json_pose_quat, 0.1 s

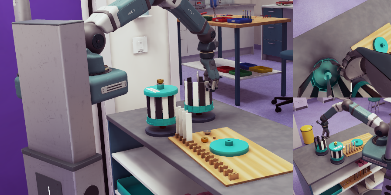R 696 -16 159, 14 59 -80, -18 -78 -60, 0, tips 20 50 119, 22 58 98, 4 61 103. Base. Camera -900 -1119 628, 71 65 -25, 66 -75 -6
{"arm": {"position": [0.696, -0.016, 0.159], "rotation": [0.315, -0.942, 0.107, -0.037], "gripper": 0.000, "thumb": [0.020, 0.050, 0.119], "index": [0.022, 0.058, 0.098], "middle": [0.004, 0.061, 0.103]}, "base": [0.000, 0.000, 0.000]}

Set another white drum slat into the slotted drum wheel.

{"arm": {"position": [0.689, -0.013, 0.159], "rotation": [0.312, -0.933, 0.171, -0.058], "thumb": [0.020, 0.055, 0.116], "index": [0.021, 0.058, 0.098], "middle": [0.004, 0.060, 0.103]}}
